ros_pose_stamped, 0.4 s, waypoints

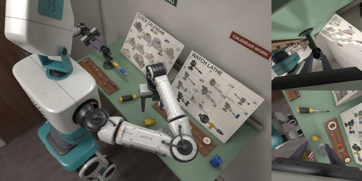R 334 -269 160, 0 0 -100, 78 -62 0, 78. L 479 286 116, -10 -99 0, 93 -10 35, 31. Base. Camera -119 -585 1003, 44 42 -79, 70 -72 1
right_pose: {position: {x: 0.3337, y: -0.2695, z: 0.1601}, orientation: {x: 0.900, y: 0.435, z: -0.001, w: 0.000}}
right_gripper: {position: 0.0778}
left_pose: {position: {x: 0.4792, y: 0.2861, z: 0.1158}, orientation: {x: 0.601, y: 0.375, z: -0.432, w: 0.558}}
left_gripper: {position: 0.0305}
base: {forward: 0.0000, left: 0.0000, turn_left: 0.000}

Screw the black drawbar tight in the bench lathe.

left_pose: {position: {x: 0.4790, y: 0.2863, z: 0.1158}, orientation: {x: 0.603, y: 0.369, z: -0.428, w: 0.563}}
left_gripper: {position: 0.0415}
base: {forward: -0.0002, left: 0.0000, turn_left: 0.000}
